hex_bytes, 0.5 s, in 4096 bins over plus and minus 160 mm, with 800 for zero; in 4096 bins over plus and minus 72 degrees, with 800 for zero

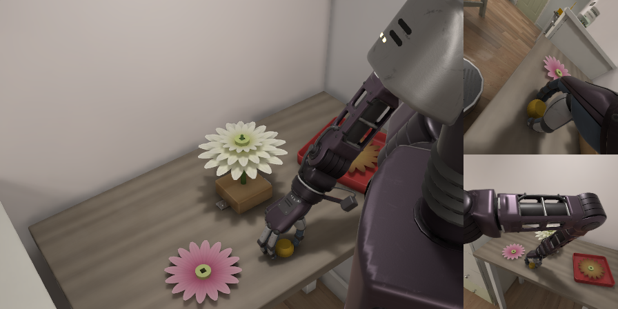R 72 805 681, 0 100 0, -90 0 -44, 42, tips 13 16 104, 20 69 106, 5 71 105, -9 34 55, -18 33 49. Base. Camera 819, -2 64 77, 100 4 0

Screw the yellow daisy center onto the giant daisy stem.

8018028088008008008217F27B88188037E68068007CD80E800800800800800800800800800
